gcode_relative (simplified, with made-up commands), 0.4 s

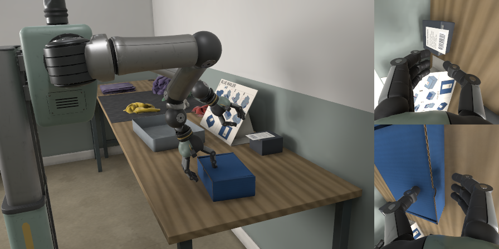R 486 -8 890, 39 -5 -92, -91 13 -39, 66, tips 0 -45 145, 23 39 147, 0 39 146, -23 39 147. L 759 248 983, 74 -2 -67, -67 2 -74, 26, tips 0 23 144, 23 -21 147, 0 -21 147, -23 -21 147. Base. Camera 58 -1114 1425, 31 91 -29, 94 -33 -5

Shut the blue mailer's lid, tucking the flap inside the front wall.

T1 G91 G1 X-0.3 Y-0.5 Z5.7 A0.0 B0.0 C0.0 S57.7
T1 M100 (thumb) 0.0 0.0 0.4
T1 M100 (index) 0.0 -3.9 -0.1
T1 M100 (middle) 0.0 -2.8 1.0
T1 M100 (ring) 0.0 -3.9 -0.1
T2 G91 G1 X1.1 Y-1.4 Z-7.3 A-0.2 B-2.5 C0.0 S25.9
